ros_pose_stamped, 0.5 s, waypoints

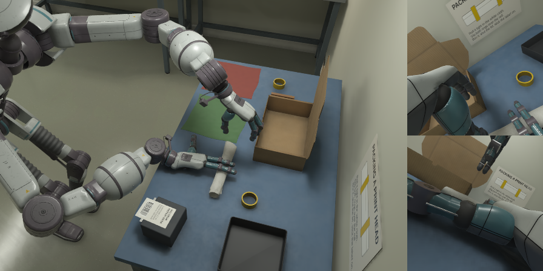R 881 -9 801, 55 7 -83, 83 -3 55, 119, tips 154 1 39, 38 178 118, 6 190 125. L 968 65 1008, 0 -1 -100, -100 0 0, 80, tips 21 -8 153, 30 -108 155, 6 -108 155. Base. Camera 1096 -807 1939, -20 65 -74, 96 29 0
right_pose: {position: {x: 0.8805, y: -0.0090, z: 0.8005}, orientation: {x: 0.680, y: 0.672, z: 0.231, w: 0.178}}
right_gripper: {position: 0.1190}
right_thumb: {thumb_x: 0.1540, thumb_y: 0.0012, thumb_z: 0.0389}
right_index: {index_x: 0.0377, index_y: 0.1778, index_z: 0.1185}
right_middle: {middle_x: 0.0060, middle_y: 0.1896, middle_z: 0.1254}
left_pose: {position: {x: 0.9681, y: 0.0645, z: 1.0081}, orientation: {x: 0.707, y: -0.707, z: 0.003, w: 0.002}}
left_gripper: {position: 0.0801}
left_thumb: {thumb_x: 0.0212, thumb_y: -0.0079, thumb_z: 0.1532}
left_index: {index_x: 0.0296, index_y: -0.1084, index_z: 0.1548}
left_middle: {middle_x: 0.0059, middle_y: -0.1083, middle_z: 0.1546}
base: {forward: 0.0000, left: 0.0000, turn_left: 0.000}

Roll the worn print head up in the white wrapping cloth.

right_pose: {position: {x: 0.9116, y: -0.0090, z: 0.7987}, orientation: {x: 0.680, y: 0.673, z: 0.229, w: 0.176}}
right_thumb: {thumb_x: 0.1544, thumb_y: 0.0013, thumb_z: 0.0380}
right_index: {index_x: 0.0373, index_y: 0.1765, index_z: 0.1203}
right_middle: {middle_x: 0.0060, middle_y: 0.1894, middle_z: 0.1255}
left_pose: {position: {x: 0.9682, y: 0.0647, z: 1.0081}, orientation: {x: 0.708, y: -0.706, z: 0.004, w: 0.002}}
left_gripper: {position: 0.0813}
left_thumb: {thumb_x: 0.0214, thumb_y: -0.0067, thumb_z: 0.1532}
left_index: {index_x: 0.0296, index_y: -0.1091, index_z: 0.1549}
left_middle: {middle_x: 0.0059, middle_y: -0.1076, middle_z: 0.1541}
base: {forward: 0.0000, left: 0.0001, turn_left: 0.000}
